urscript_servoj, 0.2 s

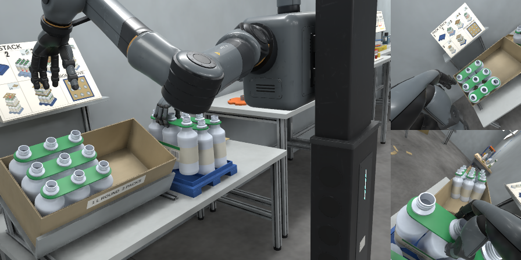R joints 50 33 -43 85 78 -71 -44, 614 -37 291, 7 -4 -100, 5 100 -4, 41, tips 17 15 123, 26 74 124, 6 70 124, -15 77 121. L joints -40 74 69 120 93 -84 7, 381 529 562, 0 0 -100, -100 0 0, 96, tips 17 13 122, 29 -106 123, 6 -107 125, -18 -107 121. Torso joints 658. Base. Camera -445 957 669, 65 -70 -28, -75 -66 -9
servoj([0.8699, 0.5817, -0.7572, 1.4885, 1.3587, -1.2393, -0.7606]) # right
rq_move(146) # right
set_thumb([0.017, 0.015, 0.123]) # right
set_index([0.026, 0.074, 0.124]) # right
set_middle([0.006, 0.070, 0.124]) # right
set_ring([-0.015, 0.077, 0.121]) # right
servoj([-0.7056, 1.2865, 1.2041, 2.0967, 1.6153, -1.4629, 0.1294]) # left
rq_move(0) # left
set_thumb([0.017, 0.013, 0.122]) # left
set_index([0.029, -0.106, 0.123]) # left
set_middle([0.006, -0.107, 0.125]) # left
set_ring([-0.018, -0.107, 0.121]) # left
set_torso([0.658])
set_base([0.000, 0.000, 0.0000])

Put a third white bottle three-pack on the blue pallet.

servoj([0.8593, 0.5740, -0.7660, 1.4768, 1.3472, -1.2223, -0.7715]) # right
rq_move(186) # right
set_thumb([0.018, 0.027, 0.122]) # right
set_index([0.025, 0.065, 0.124]) # right
set_middle([0.006, 0.068, 0.123]) # right
set_ring([-0.015, 0.076, 0.121]) # right
servoj([-0.7057, 1.2856, 1.2046, 2.0970, 1.6156, -1.4634, 0.1290]) # left
set_base([0.000, 0.000, -0.0003])
